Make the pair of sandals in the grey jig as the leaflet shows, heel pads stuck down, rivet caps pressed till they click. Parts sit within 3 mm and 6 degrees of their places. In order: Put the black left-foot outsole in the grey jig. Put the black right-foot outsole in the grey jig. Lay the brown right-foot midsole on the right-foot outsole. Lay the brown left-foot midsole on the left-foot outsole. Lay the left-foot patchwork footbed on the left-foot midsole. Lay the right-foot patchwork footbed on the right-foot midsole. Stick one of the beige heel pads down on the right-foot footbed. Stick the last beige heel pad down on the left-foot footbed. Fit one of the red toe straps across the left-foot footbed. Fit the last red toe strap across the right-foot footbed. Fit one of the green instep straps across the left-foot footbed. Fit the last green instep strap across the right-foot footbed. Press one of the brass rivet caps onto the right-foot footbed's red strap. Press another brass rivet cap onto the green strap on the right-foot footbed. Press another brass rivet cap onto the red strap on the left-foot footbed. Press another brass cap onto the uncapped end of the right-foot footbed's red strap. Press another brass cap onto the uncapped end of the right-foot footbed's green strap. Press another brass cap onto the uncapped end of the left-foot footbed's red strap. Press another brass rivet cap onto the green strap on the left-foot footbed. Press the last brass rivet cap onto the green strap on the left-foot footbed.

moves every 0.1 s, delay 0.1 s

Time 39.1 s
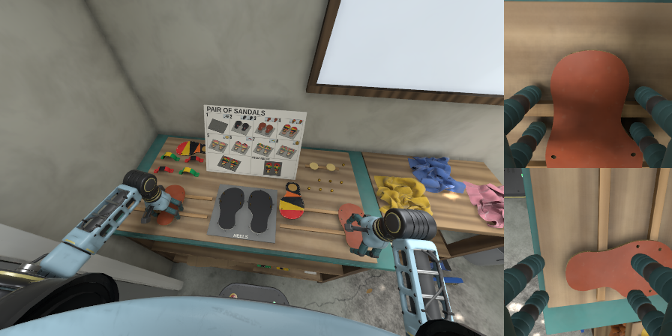C553 R586654294501599517511483598073t519455631i519545631m481545631r481455631e577616210 L415673323500600501401500512080t519548631i519452631m481452631r481548631e397604250 E506553

hold
Lt500495500i500505500m500504500r500495500
hold
Lt500495500i500505500m500504500
Lt500495500i500505500m500504500r500495500
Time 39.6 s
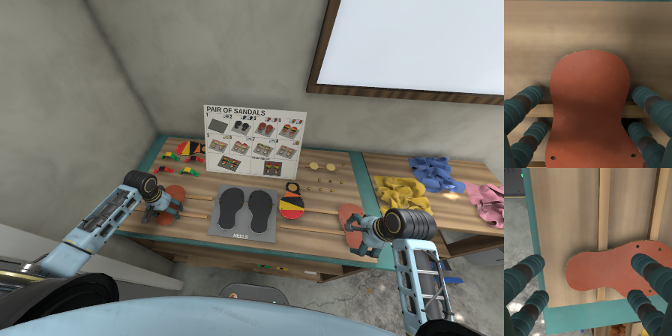C553 R586654294501599517511483598073t519455631i519545631m481545631r481455631e577616210 L415673323500600501401500512072t519544631i519456631m481455631r481545631e397604250 E506553

Lt500495500i500505500m500504500r500495500
Lt500495500i500505500m500504500r500500499
Lt500495500i500505500m500499500r500501500
Lt500495500i500505500
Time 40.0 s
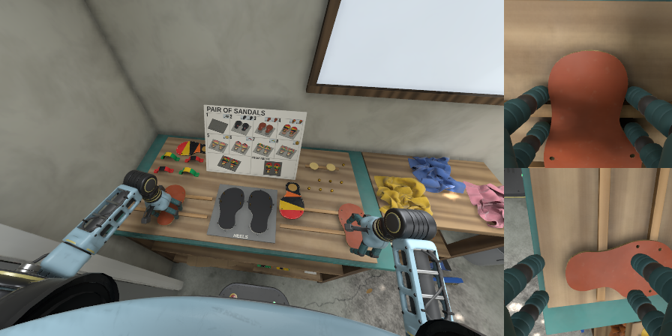C553 R586654294501599517511483598073t519455631i519545631m481545631r481455631e577616210 L415673323500600501401500512063t519539631i519460631m481457631r481543631e397604250 E506553

Lt500497500m500505500r500493500
Lt500492499i500513499m500514499r500485499
Lt500487498i500521497m500522498r500478498
Lt500486498i500523497m500522498r500479498
Li500522496
L501497499
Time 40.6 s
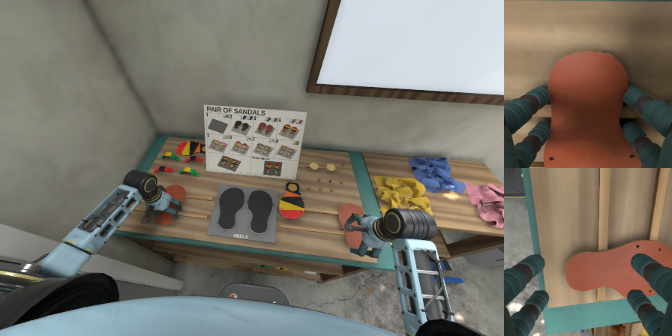C553 R586654294501599517511483598073t519455631i519545631m481545631r481455631e577616210 L415673323500600501401500512058t518536631i519462631m481459631r481541631e397604250 E506553

L501494499
L502489499
L504485498
L511482498
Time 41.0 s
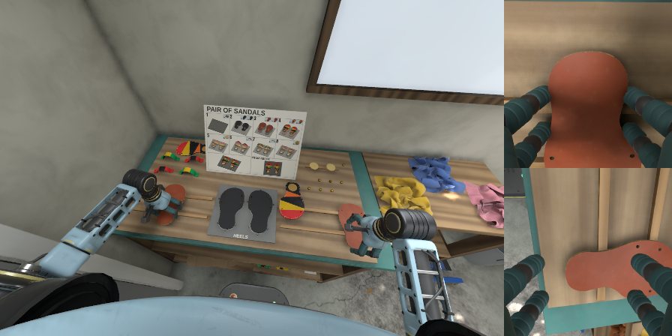C553 R586654294501599517511483598073t519455631i519545631m481545631r481455631e577616210 L415670323500600501401500512058t518536631i519462631m481459631r481541631e396603250 E506553

L520480497
L535481496
L548482495500501500500
L559485494
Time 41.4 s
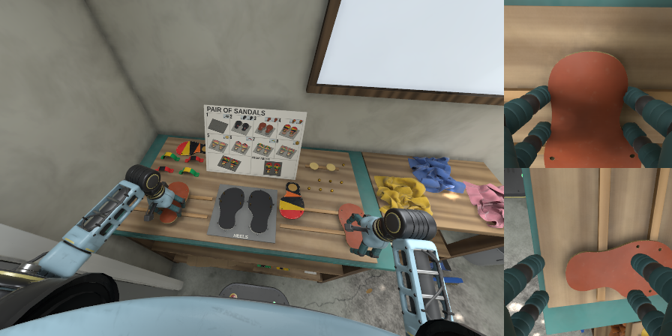C553 R586654294501599517511483598073t519455631i519545631m481545631r481455631e577616210 L424664323500600501401500512058t518536631i519462631m481459631r481541631e398604251 E506553

L566489494e527518513
L570492493500501500500e533520514
L571494493
L572496493500501499500
